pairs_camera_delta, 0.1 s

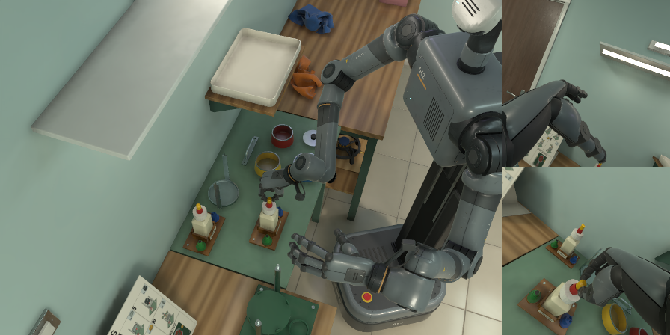R 63 100 1606, -3 59 81, -96 -23 13, 1, tips 17 35 123, 25 59 125, 6 45 63, -14 43 56. L 147 156 1061, -47 -47 74, 87 -11 49, 96, tips 17 13 122, 29 -106 124, 6 -107 125, -18 -107 121. Base. Camera 1564, -3 -58 -81

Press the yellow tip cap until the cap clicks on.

R: position x=+0 y=+1 z=+1 grip=-1 thumb thumb_x=+4 thumb_y=+13 thumb_z=-4 index index_x=-1 index_y=-14 index_z=-5 middle middle_x=+0 middle_y=+0 middle_z=+0 ring ring_x=+0 ring_y=+0 ring_z=+0 | base forward=+0 left=+0 turn_left=+0.0
